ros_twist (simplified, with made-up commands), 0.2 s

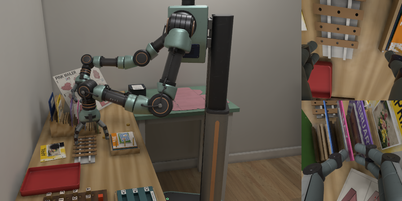R 640 7 157, 6 61 -79, 96 19 22, 10, tips 0 -14 146, 12 13 147, -12 13 147. L 451 326 91, 1 -2 -100, -91 -42 0, 119, tips 0 69 146, 12 -67 147, -12 -67 147. Base. Camera 5 1406 668, 15 -93 -33, -99 -16 -1

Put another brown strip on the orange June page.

right_twist: {linear: {x: -0.002, y: 0.002, z: -0.017}, angular: {x: 0.00, y: 0.00, z: 0.00}}
right_gripper: {position: 0.010}
right_thumb: {thumb_x: 0.000, thumb_y: 0.000, thumb_z: 0.000}
right_index: {index_x: 0.000, index_y: 0.000, index_z: 0.000}
right_middle: {middle_x: 0.000, middle_y: 0.000, middle_z: 0.000}
left_twist: {linear: {x: 0.091, y: 0.086, z: -0.099}, angular: {x: 0.04, y: 0.01, z: 0.06}}
left_gripper: {position: 0.119}
left_thumb: {thumb_x: 0.000, thumb_y: 0.000, thumb_z: 0.000}
left_index: {index_x: 0.000, index_y: 0.000, index_z: 0.000}
left_middle: {middle_x: 0.000, middle_y: 0.000, middle_z: 0.000}
cmd_vel: {linear: {x: 0.000, y: 0.000}, angular: {z: 0.00}}
